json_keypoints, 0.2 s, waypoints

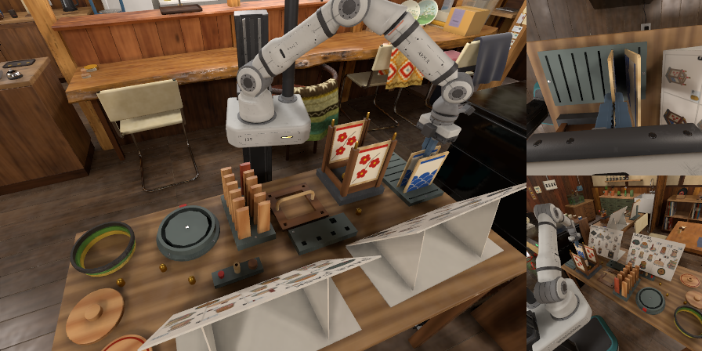R 385 551 158, 0 1 -100, 96 27 0, 3. Base. Camera 1044 -35 693, -74 4 -67, 7 100 -2
{"arm": {"points": [385.0, 550.6, 277.6, 374.0, 548.3, 157.6, 395.8, 554.6, 157.6]}, "base": [0.0, 0.0, 0.000]}

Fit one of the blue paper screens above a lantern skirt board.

{"arm": {"points": [384.9, 550.0, 309.6, 375.1, 548.7, 189.6, 394.6, 553.2, 189.6]}, "base": [0.1, 0.0, 0.000]}
